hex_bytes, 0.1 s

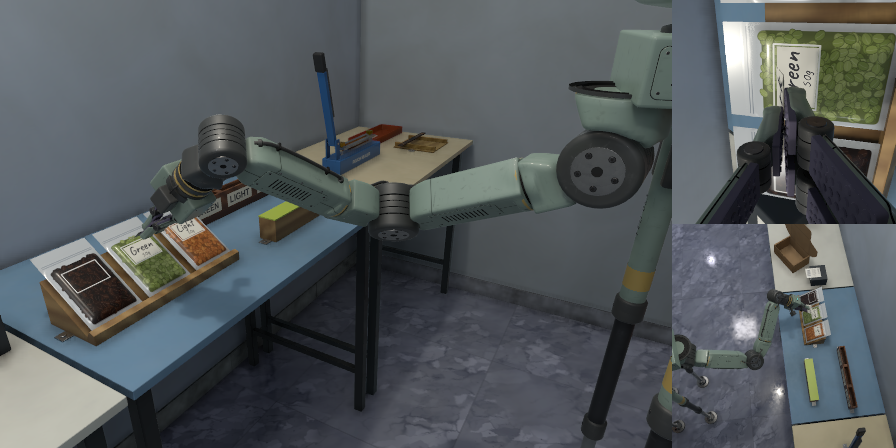R -321 343 784, -64 67 38, 58 74 -33, 0. Base. Camera 484, 0 40 92, 100 0 0

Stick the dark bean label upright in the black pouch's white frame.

6FF7E08257EA80080BFFF800800800
